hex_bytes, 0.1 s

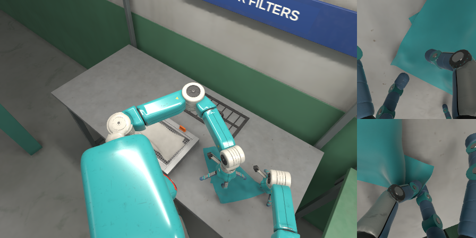R 412 1002 361, 15 97 21, 98 -13 -11, 0, tips 0 0 123, 75 0 122, 0 7 128, -75 0 122. L 196 934 372, -1 100 0, -1 0 100, 33, tips 0 23 123, 93 0 111, 0 -23 123, -96 0 108. Base. Camera 1030, 0 80 60, 100 0 0

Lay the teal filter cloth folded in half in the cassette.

800800800800800800FEF8008008008008008008008008008008008007EA78F89A7FF7F6747BC5800800800800800800800800800800800800800800800
